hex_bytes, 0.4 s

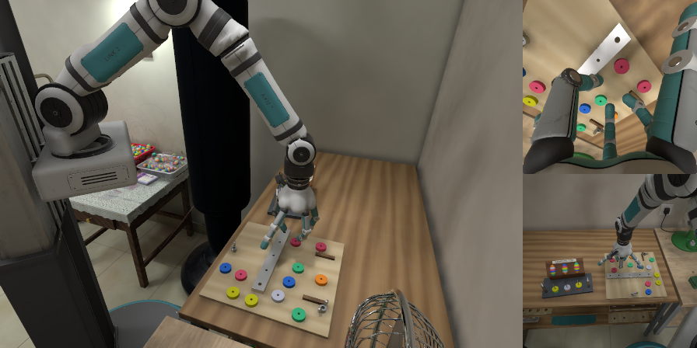R 96 526 663, 0 100 1, 88 1 -48, 44, tips 0 -30 146, 113 -37 129, 18 24 146, -17 24 146, -112 -36 129. Camera 612, 0 46 89, 100 -1 0

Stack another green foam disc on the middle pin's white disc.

5489E58F680C8108CEB98800800800800800800800800800800800800800800800
